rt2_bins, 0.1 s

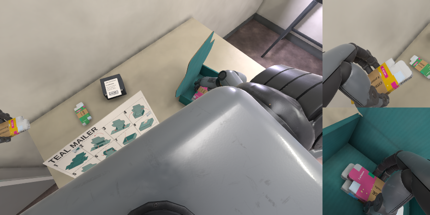R 293 -458 830, 0 1 -100, 93 37 0, 54, tips 17 11 124, 27 81 124, 6 82 124, -16 81 121. L 468 331 1124, 1 0 -100, -99 14 -1, 54, tips 17 -12 123, 27 -82 125, 6 -82 124, -16 -82 121. Base. Head -34 68. Camera 97 -32 1570, 31 -21 -93, -56 -83 0

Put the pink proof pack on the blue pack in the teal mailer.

0 128 128 128 128 128 128 151 127 128 128 129 128 129 128 128 128 128 128 127 128 128 128 128 128 128 152 128 128 128 128 128 128 128 128 128 128 128 128 128 128 128 128 128
